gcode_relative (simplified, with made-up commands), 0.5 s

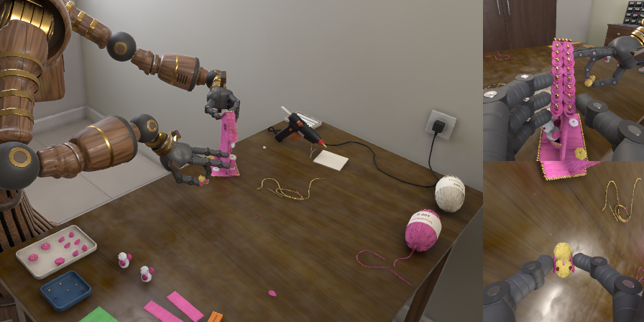R 468 -399 62, 68 -10 -73, 68 -30 67, 19, tips 0 -20 145, 23 95 135, 0 17 146, -23 95 135. L 611 -205 149, -24 -97 -10, -97 24 -2, 25, tips 0 21 145, 23 -20 146, 0 -21 147, -23 -20 146. Camera 69 -1421 814, 39 76 -53, 91 -40 9

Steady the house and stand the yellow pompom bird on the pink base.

T1 G91 G1 X0.3 Y0.2 Z0.2 A-33.5 B17.2 C37.3 S4.7
T2 G91 G1 X0.0 Y0.0 Z0.0 A0.0 B0.0 C0.0 S22.9
